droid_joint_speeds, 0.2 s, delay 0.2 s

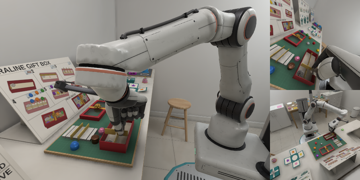R joints -53 26 82 -76 129 91, 461 320 73, 2 -11 -99, 12 -99 11, 0, tips 21 59 176, 24 75 178, 9 64 89, -14 61 79, -31 59 72. Torso joints 323. Base. Camera 280 673 358, 34 -88 -33, -93 -37 3

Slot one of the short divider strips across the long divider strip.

[0.01, 0.01, 0.03, 0.05, -0.07, 0.07, 1.00, 0.000, 0.000, 0.000, 0.000, 0.000, 0.000, 0.000, 0.000, 0.000, 0.000, 0.000, 0.000, 0.000, 0.000, 0.000, 0.000, 0.000, 0.000, 0.00]
